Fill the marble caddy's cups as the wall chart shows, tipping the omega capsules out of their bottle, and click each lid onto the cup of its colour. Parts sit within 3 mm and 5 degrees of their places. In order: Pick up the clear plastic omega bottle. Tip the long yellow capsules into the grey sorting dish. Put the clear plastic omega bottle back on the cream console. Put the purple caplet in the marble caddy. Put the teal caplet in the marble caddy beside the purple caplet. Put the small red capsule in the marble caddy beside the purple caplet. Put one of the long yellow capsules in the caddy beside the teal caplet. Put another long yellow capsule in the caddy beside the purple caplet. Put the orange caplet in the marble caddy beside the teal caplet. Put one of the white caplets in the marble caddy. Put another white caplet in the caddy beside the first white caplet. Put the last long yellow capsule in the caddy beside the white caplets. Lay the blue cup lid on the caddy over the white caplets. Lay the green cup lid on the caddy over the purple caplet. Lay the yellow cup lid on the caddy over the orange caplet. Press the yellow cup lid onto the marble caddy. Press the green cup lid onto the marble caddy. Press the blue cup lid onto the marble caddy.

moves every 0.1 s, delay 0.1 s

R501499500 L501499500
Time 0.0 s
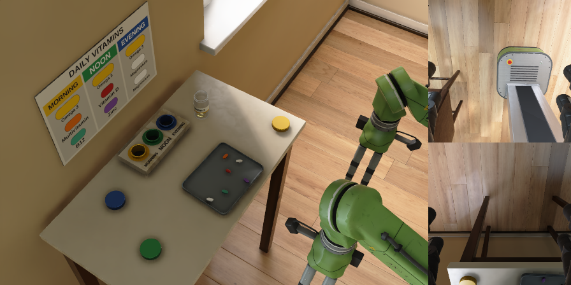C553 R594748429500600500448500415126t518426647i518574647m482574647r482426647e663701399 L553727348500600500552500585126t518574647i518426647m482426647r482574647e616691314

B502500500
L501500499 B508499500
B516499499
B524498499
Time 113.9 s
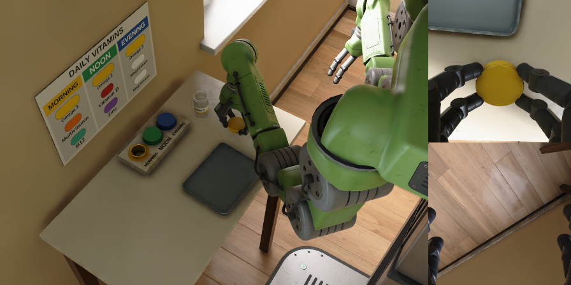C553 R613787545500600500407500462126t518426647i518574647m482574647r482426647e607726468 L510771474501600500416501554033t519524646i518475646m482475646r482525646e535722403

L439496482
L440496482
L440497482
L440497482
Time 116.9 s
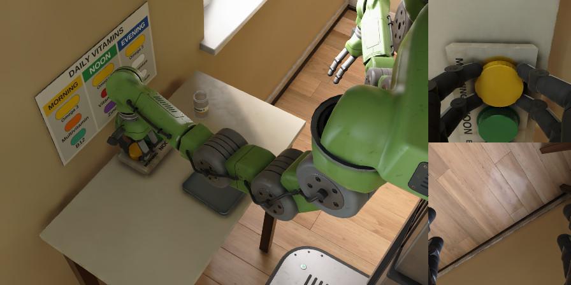C553 R613787545500600500407500462126t518426647i518574647m482574647r482426647e607726468 L449775457499600500416499555033t519524646i518475646m482475646r482525646e506711404

Lt500501500i500499500m500499500r500501500
L501500499t500501500i500498500m500498500r500502500
Lt500502500i500498500m500498500r500502500
Lt500504500i500497500m500496500r500503500
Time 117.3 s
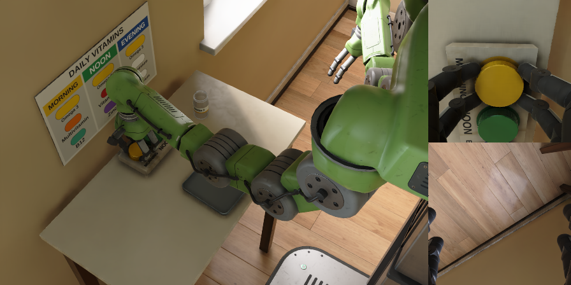C553 R613787545500600500407500462126t518426647i518574647m482574647r482426647e607726468 L449775457499600500416499555038t519526647i518472647m482473646r482527646e506711404

Li500497500m500498500
Li500498500
Lr500501500
Lt499501500m500499500r500501500
hold
L500497498
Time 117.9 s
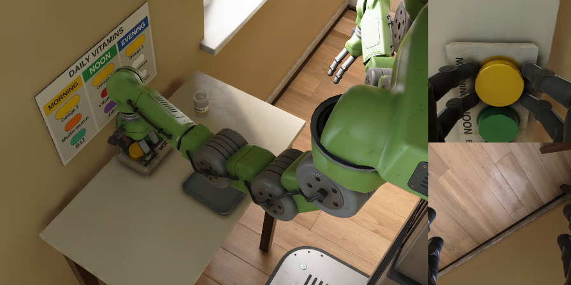C553 R613787545500600500407500462126t518426647i518574647m482574647r482426647e607726468 L449775457499600500416499555045t519531646i518469647m482470646r482530646e506711404

L500494498
L500491499
L501488499
L501490499
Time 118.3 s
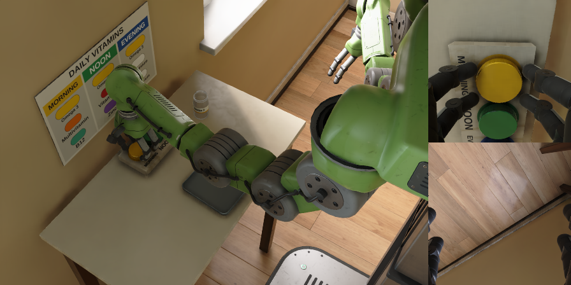C553 R613787545500600500407500462126t518426647i518574647m482574647r482426647e607726468 L449771457499600500416499555045t518531646i518469647m482469646r482530646e506710404

L501494499
L500498498
hold
hold
hold
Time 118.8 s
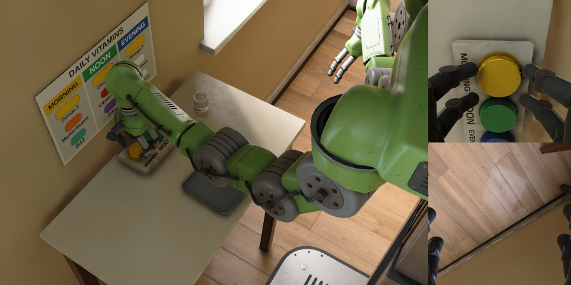C553 R613787545500600500407500462126t518426647i518574647m482574647r482426647e607726468 L449770457499600500416499555045t518531646i518469647m482469646r482530646e506710404

Lt500497500i500503500m500502500r500498500
Lt500495500i500505500m500504500r500495500
hold
Lt500495500i500505500m500504500r500495500
Lt500495500i500505500m500504500r500495500
Lt500495500i500505500m500504500r500495500
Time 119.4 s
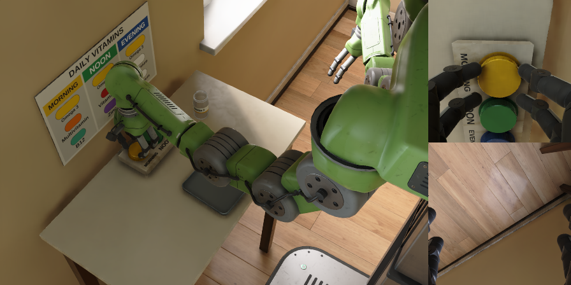C553 R613787545500600500407500462126t518426647i518574647m482574647r482426647e607726468 L449770457499600500416499555034t518525646i518475647m482474646r482525646e506710404

Lt500495500i500505500m500504500r500495500
Lt500495500i500505500m500504500r500495500
Lt500495500i500505500m500504500r500496500
Lt500495500i500505500m500504500r500495500
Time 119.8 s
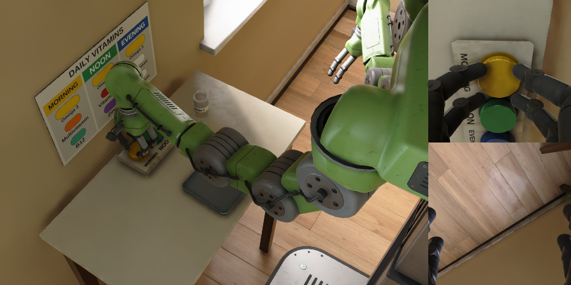C553 R613787545500600500407500462126t518426647i518574647m482574647r482426647e607726468 L449770457499600500416499555022t518518646i518481647m482478646r482519646e506710404

Lt500495500i500505500m500504500r500495500
Lt500495500i500505500m500504500r500495500
Lt500495500i500505500m500504500r500495500
Lt500495500i500505500m500504500r500495500
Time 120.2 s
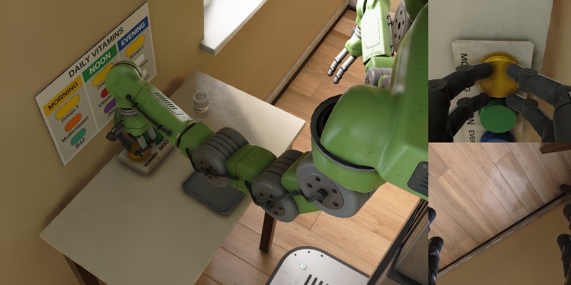C553 R613787545500600500407500462126t518426647i518574647m482574647r482426647e607726468 L449770457499600500416499555010t518512646i518486647m482483646r482514646e506710404

Lt500495500i500505500m500504500r500495500
Lt500495500i500505500m500504500r500495500
Lt500496500i500505500m500504501r500495500
Li500505500m500504501r500495500
